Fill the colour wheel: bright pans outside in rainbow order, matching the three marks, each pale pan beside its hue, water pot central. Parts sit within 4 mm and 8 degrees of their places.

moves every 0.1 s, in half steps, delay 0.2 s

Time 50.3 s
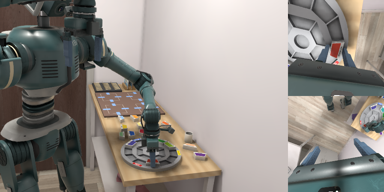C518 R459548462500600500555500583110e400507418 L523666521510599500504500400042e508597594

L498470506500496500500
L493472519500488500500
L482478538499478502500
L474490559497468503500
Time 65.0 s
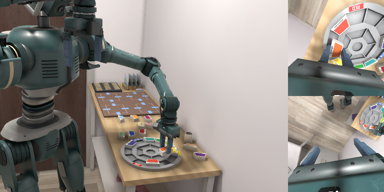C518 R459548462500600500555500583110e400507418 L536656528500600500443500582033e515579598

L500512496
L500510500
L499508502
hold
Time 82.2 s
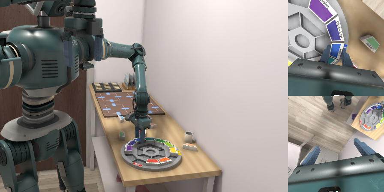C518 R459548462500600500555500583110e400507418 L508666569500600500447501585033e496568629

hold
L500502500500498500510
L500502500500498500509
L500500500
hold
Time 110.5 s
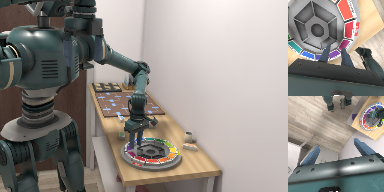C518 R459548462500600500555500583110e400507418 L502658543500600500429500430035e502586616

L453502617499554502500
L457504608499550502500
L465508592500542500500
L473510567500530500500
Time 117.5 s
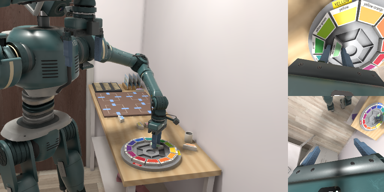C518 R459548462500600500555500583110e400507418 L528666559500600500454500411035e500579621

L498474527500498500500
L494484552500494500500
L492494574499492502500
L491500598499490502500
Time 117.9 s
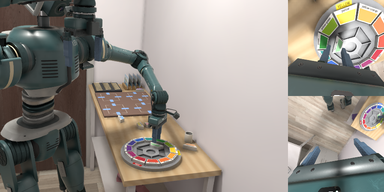C518 R459548462500600500555500583110e400507418 L528659560500600500454500411035e499574624

L489502614500488500500
L488502620500488500500
L490500621500488500500
L489500623500488500500
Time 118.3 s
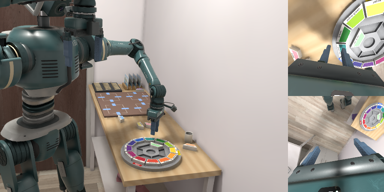C518 R459548462500600500555500583110e400507418 L526658582500600500462500408035e492560633

L489502618500488500500
L490504604500490500500e477466508
L492508583502492501500
L497512557502494501500
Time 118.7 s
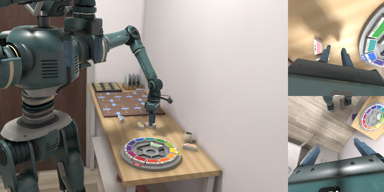C518 R459548462500600500555500583110e400507418 L523658608500600499470499405035e485545637

L497512535500496500500
L498512516
L498512506
L501510498
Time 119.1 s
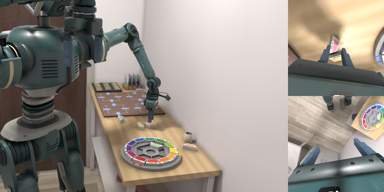C518 R459548462500600500555500583110e400507418 L522660622500600499474499403035e483543638

L501508498
hold
hold
hold
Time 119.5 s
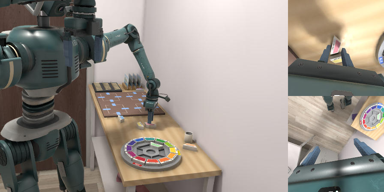C518 R459548462500600500555500583110e400507418 L522663622500600499475499403035e484545638

L500510500
L499520502
L499524502
L500522500
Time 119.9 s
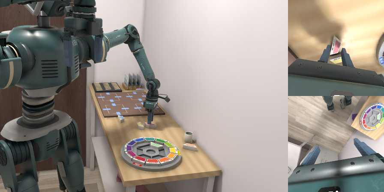C518 R459548462500600500555500583110e400507418 L522663622500600500475500403035e485545638

L500514500
L499506502502500501487
L500504500
hold
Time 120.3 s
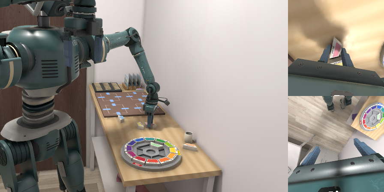C518 R459548462500600500555500583110e400507418 L522668622500600499475499403035e486549637

L500502500
hold
L500502500500500500495
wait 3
L500494500
L500484500
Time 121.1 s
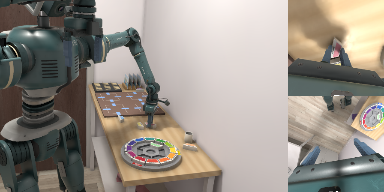C518 R459548462500600500555500583110e400507418 L522668623500600500475500403026e486549637

L500470500
L501462498498502499500
L499458491498510499500
L497460480500522500500
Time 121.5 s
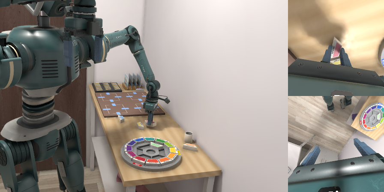C518 R459548462500600500555500583110e400507418 L522664623500600500474500403026e485546637

L498468462500542500500
L498476445500560500500
L496486429500580500500
L493496415500594500500
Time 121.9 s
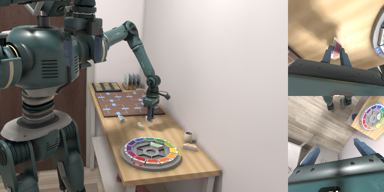C518 R459548462500600500555500583110e400507418 L522656616500600500452500412026e483541638

L493500411498600499500
L493500411498600499500
L494500409498600499500
L494500409498600499500
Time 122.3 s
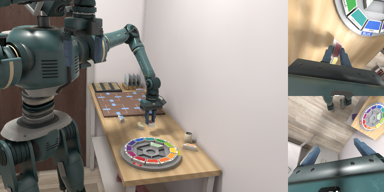C518 R459548462500600500555500583110e400507418 L520655598500600500407500464026e485545637

L494500409498600499500
L493500411500602500500
L495500412500602500500
L495500410498600499500
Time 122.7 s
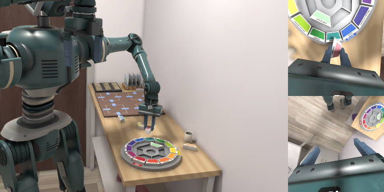C518 R459548462500600500555500583110e400507418 L519655578500600500408500539026e490556635

L495500410498600499500e534566458
L495498410499602497500
L495498412499602497500
L492502413500598500500
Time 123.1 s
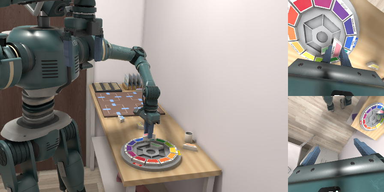C518 R459548462500600500555500583110e400507418 L518655561500600500452500588026e497571627

L494504424500586500500
L497508438498570499500
L497510458498550499500
L497512475500530500500
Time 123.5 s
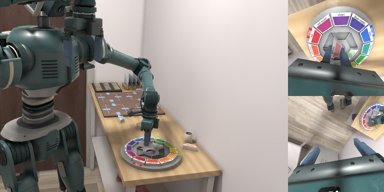C518 R459548462500600500555500583110e400507418 L516656541500600500528500596026e504584614

L498510488500514500500
L499512497
L500510500
L500508500
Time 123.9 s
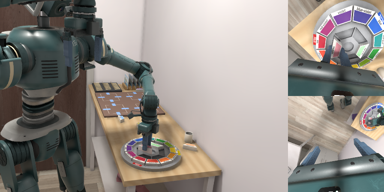C518 R459548462500600500555500583110e400507418 L516658536500600500547500588026e506587609

hold
hold
hold
L500506500
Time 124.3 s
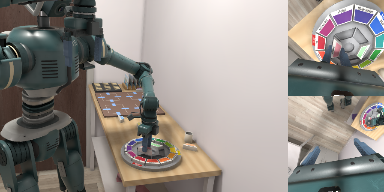C518 R459548462500600500555500583110e400507418 L516659536500600500547500588026e506588609

L499512497
L499518497
L501520498
L500520500
L500518500
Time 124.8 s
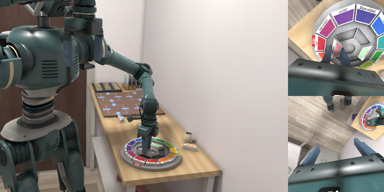C518 R459548462500600500555500583110e400507418 L516662536500600500547500588026e506589608

L500514500
L500510500
L500506500
hold
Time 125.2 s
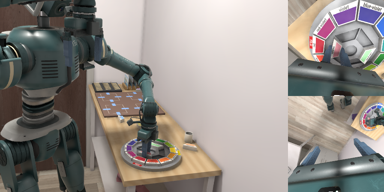C518 R459548462500600500555500583110e400507418 L516666536500600500547500588026e505591607

hold
L500500500500498500510
L500500500500498500509
L500498500500500500500
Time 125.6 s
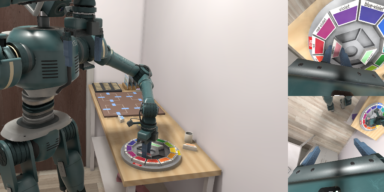C518 R459548462500600500555500583110e400507418 L516667536500600500547500588026e505591607

hold
hold
L500492500
L500484500
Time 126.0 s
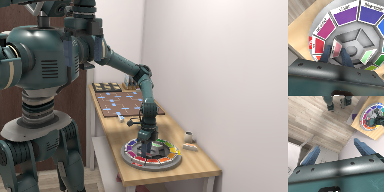C518 R459548462500600500555500583110e400507418 L516666536500600500546500589035e505591607

L500476500
L499472502
L497470514500492500500
L491474529500482500500
